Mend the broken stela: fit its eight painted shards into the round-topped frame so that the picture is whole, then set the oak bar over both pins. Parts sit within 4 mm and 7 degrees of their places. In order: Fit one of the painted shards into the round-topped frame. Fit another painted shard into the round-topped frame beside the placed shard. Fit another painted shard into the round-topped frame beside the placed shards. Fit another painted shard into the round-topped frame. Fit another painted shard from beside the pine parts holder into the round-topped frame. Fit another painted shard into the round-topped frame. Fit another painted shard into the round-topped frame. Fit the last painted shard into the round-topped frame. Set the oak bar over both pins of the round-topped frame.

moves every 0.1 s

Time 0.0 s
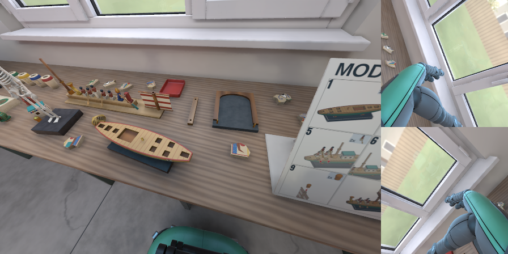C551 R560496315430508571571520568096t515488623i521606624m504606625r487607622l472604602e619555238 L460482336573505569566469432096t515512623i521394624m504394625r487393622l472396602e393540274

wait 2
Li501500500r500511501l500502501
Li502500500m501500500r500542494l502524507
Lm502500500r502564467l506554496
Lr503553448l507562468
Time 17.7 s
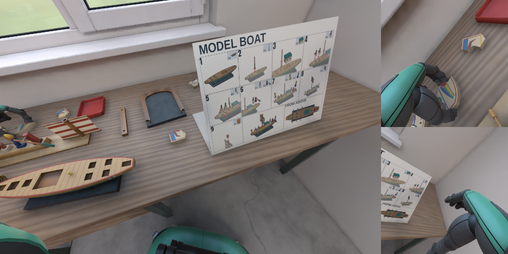C551 R600508280518594529515468594096t515488623i521606624m504606625r487607622l472604602e626521186 L330589325500600500497500400057t515488624i524417625m506416625r490457556l478458551e376544234

hold
hold
hold
L500493500
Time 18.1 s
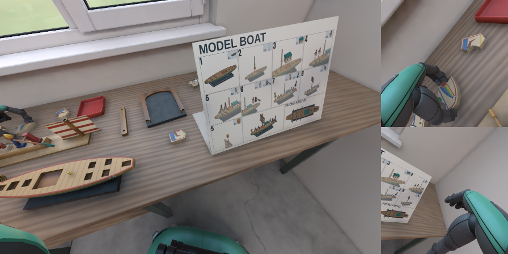C551 R600508280518594529515468594096t515488623i521606624m504606625r487607622l472604602e626521186 L330590325500600499496499400057t515488624i524417625m506416625r490457556l478458551e376544234

L501485500
L504471501502496502500e499497491
L509460502505492505500e498500482
L519460504510488508500
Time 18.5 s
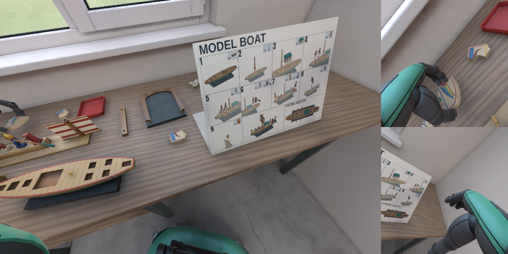C551 R600508280518594529515468594096t515488623i521606624m504606625r487607622l472604602e626521186 L331579325496600503502503400057t515488624i524417625m506416625r490457556l478458551e375543230

L530467507515485511500
L540477511519483512500
L548487515521483510500e507519471
L553494517519483505500e506517486
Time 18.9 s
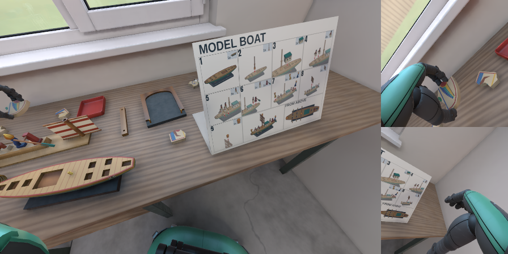C551 R600508280518594529515468594096t515488623i521606624m504606625r487607622l472604602e626521186 L346568331476594525523530407057t515488624i524417625m506416625r490457556l478458551e377551216

L555497519516483499500e503511501
L554499519512483493500e499502514
L553499518509484490500e494487522
L553500517507484488500e493479531
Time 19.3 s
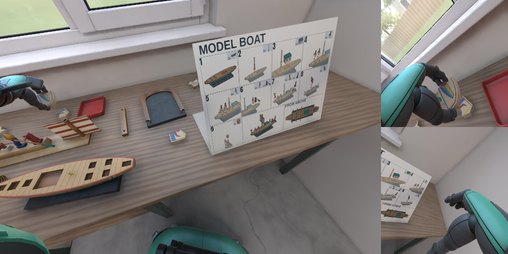C551 R600508280518594529515468594096t515488623i521606624m504606625r487607622l472604602e626521186 L370567339475590536547544423057t515488624i524417625m506416625r490457556l478458551e377551220

L554500516507484488500e494470538
L554499515506483488500
L554502513505484487500
L554501513505484486500
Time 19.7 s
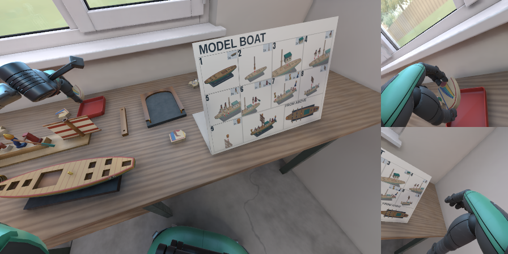C551 R600508280518594529515468594096t515488623i521606624m504606625r487607622l472604602e626521186 L393568346482590539571539442057t515488624i524417625m506416625r490457556l478458551e376538239

L554501512504484486500
L554501512504483487500
L555501513504483487500
L555501514503484486500
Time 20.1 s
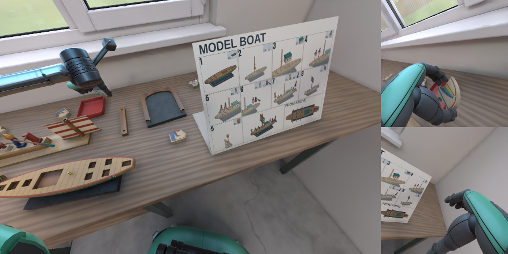C551 R600508280518594529515468594096t515488623i521606624m504606625r487607622l472604602e626521186 L414569351488590541588529461057t515488624i524417625m506416625r490457556l478458551e385524262

L554501514502484486500
L554501514499484487500e543483544
L554501515496484488500e549484541
L553500516489483490500
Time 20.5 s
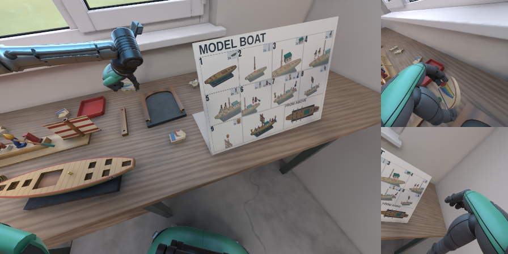C551 R600508280518594529515468594096t515488623i521606624m504606625r487607622l472604602e626521186 L440570358497592539599509488057t515488624i524417625m506416625r490457556l478458551e403516282

L551502516482483492500
L547505515480485494500
L540508513482486495500e568503523
L534509512485488496500e567505516
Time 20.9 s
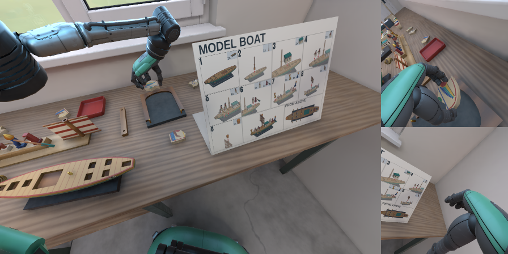C551 R600508280518594529515468594096t515488623i521606624m504606625r487607622l472604602e626521186 L460573363499599512599499511057t515488624i524417625m506416625r490457556l478458551e432517296

L526512509491491498500
L517517505496495499500
L506512503499498499500
L501503501
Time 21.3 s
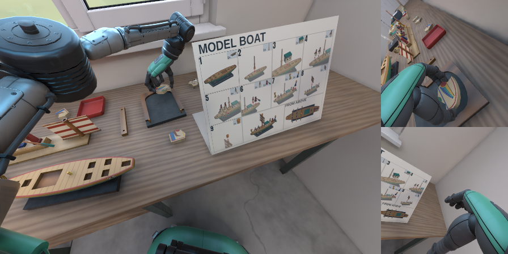C551 R600508280518594529515468594096t515488623i521606624m504606625r487607622l472604602e626521186 L468578365501600502598499520057t515488624i524417625m506416625r490457556l478458551e448522298

hold
hold
hold
hold
L499499500
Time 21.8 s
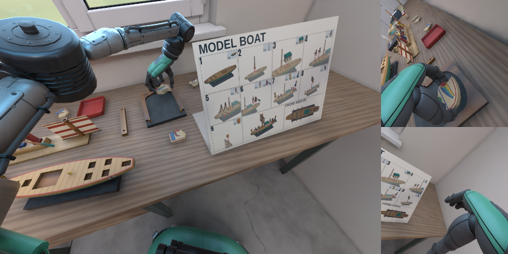C551 R600508280518594529515468594096t515488623i521606624m504606625r487607622l472604602e626521186 L468579365501600503598498520057t515488624i524417625m506416625r490457556l478458551e448522298

L499498500
hold
L499499500
hold
hold
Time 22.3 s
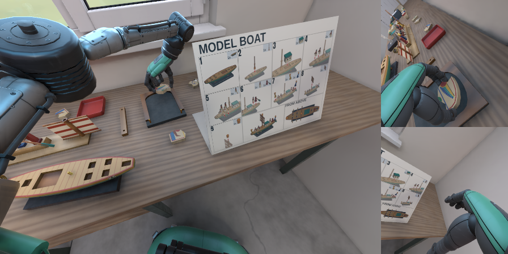C551 R600508280518594529515468594096t515488623i521606624m504606625r487607622l472604602e626521186 L468578366501600503598498520057t515488624i524417625m506416625r490457556l478458551e447522298

L500501500
L500502501500500501500
L501503501499500501500
L501504501499500501500
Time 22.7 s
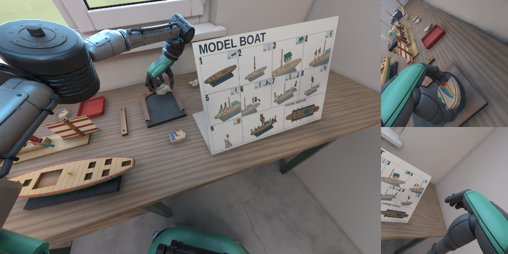C551 R600508280518594529515468594096t515488623i521606624m504606625r487607622l472604602e626521186 L468580366500600502598499520057t515488624i524417625m506416625r490457556l478458551e449523299

L500504501499500501500
L500504501
L500504501
L500504501
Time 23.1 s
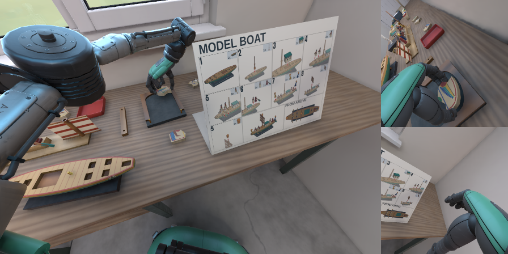C551 R600508280518594529515468594096t515488623i521606624m504606625r487607622l472604602e626521186 L468582367500600501598500520057t515488624i524417625m506416625r490457556l478458551e451525299

L500504500
L500504500
L500503500
hold
